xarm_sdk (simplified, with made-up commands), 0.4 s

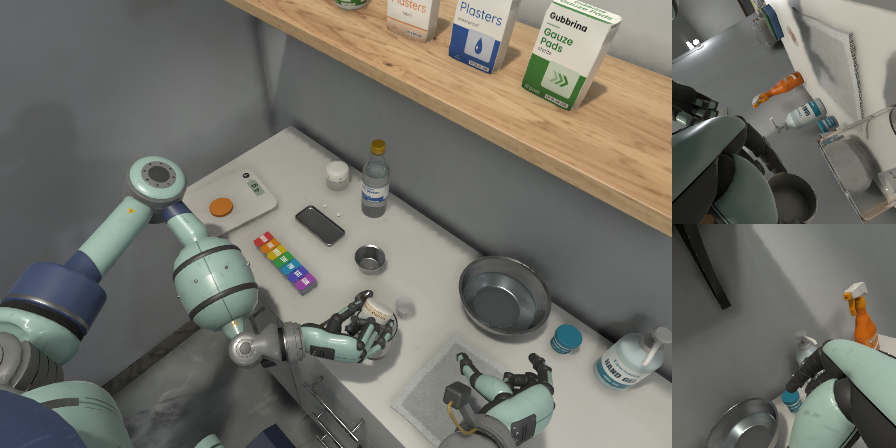R 539 -174 1058, 58 58 -58, 71 -71 0, 57, tips 15 -3 124, 15 96 125, 6 43 74, -10 40 66. L 505 29 963, 99 10 -13, -10 99 -3, 27, tips 16 -20 124, 17 -79 125, 6 -45 63, -10 -43 56. Camera 226 -186 1647, 43 46 -78, 71 -70 -2
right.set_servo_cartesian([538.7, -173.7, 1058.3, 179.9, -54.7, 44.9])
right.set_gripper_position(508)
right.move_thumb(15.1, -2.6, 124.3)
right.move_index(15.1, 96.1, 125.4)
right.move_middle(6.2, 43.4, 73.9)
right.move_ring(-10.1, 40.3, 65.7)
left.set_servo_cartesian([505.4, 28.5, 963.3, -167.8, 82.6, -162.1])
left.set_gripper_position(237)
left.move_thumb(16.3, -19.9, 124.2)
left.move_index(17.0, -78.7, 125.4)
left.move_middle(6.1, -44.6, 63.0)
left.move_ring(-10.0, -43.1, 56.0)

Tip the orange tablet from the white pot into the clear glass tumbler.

right.set_servo_cartesian([538.4, -173.6, 1058.5, 179.8, -54.7, 45.0])
right.set_gripper_position(507)
right.move_thumb(15.2, -2.0, 124.3)
right.move_index(15.0, 96.6, 125.2)
right.move_middle(6.2, 43.9, 73.2)
right.move_ring(-10.2, 40.9, 65.3)
left.set_servo_cartesian([526.4, 69.0, 997.7, -143.6, 54.6, -131.3])
left.set_gripper_position(101)
left.move_thumb(20.4, -59.1, 110.0)
left.move_index(20.6, -38.0, 110.4)
left.move_middle(6.1, -44.2, 63.0)
left.move_ring(-9.9, -42.6, 56.0)
